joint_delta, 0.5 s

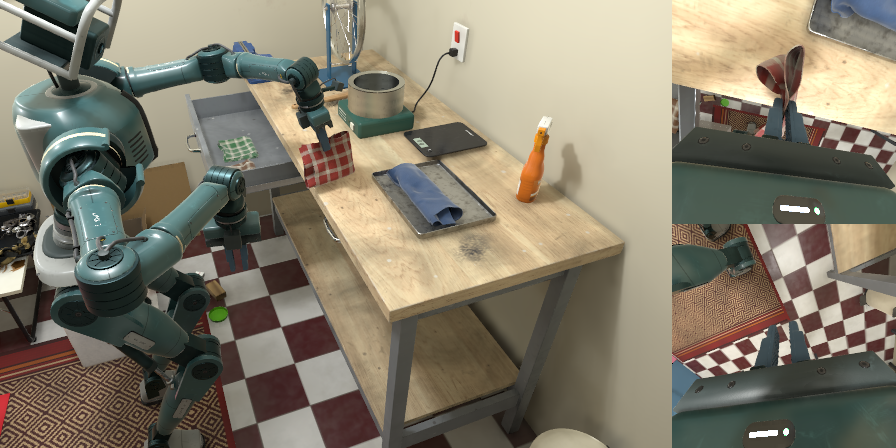R joints 115 87 -118 140 -91 88 -28, 283 -315 922, 0 0 -100, 98 -18 0, 16. L joints 96 2 -85 60 -100 90 -120, 582 -25 1006, 25 1 -97, 4 -100 0, 7. Torso joints 363. Base. Camera 214 -1145 1647, 26 75 -61, 94 -34 -1

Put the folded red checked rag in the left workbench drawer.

R504500504500506505500500 L504674503707506556687499 T497 B500500500
